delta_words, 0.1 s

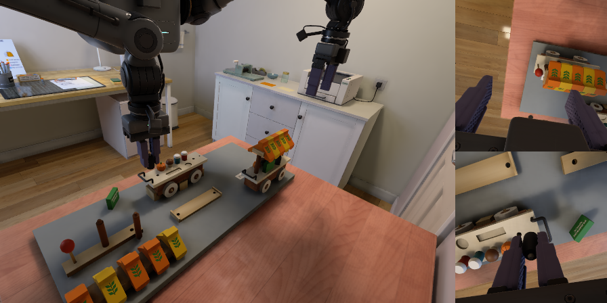R -169 332 491, 0 100 -1, -76 0 -65, 18. L 286 155 672, 0 100 0, -67 0 -74, 94. Base. Camera 486, 5 51 86, 100 -9 0

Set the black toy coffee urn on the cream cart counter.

R right 37 up 3 away 35 ccw 3 close 18 L right 0 B500500500
